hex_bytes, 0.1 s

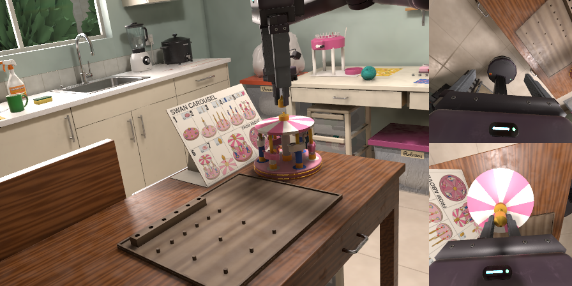R 188 344 1413, 0 100 0, 67 0 -74, 27. L 80 108 635, 0 100 0, -1 0 100, 110. Base. Camera 586, -4 31 95, 99 13 0

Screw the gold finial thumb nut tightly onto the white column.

8097FE828800800800D6F800800800800800800000800800800
